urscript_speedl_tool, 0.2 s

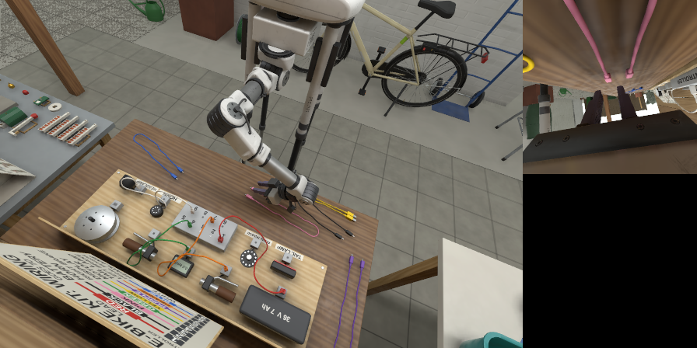R 60 816 489, -70 58 42, -51 0 -86, 27. Base. Camera 1658, 7 83 56, 100 -9 0

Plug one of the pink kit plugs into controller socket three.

speedl(in_tool([0.045, -0.002, 0.062, 0.02, 0.01, 0.01]), a=5)
rq_move(193)
set_base([0.000, 0.000, 0.00])
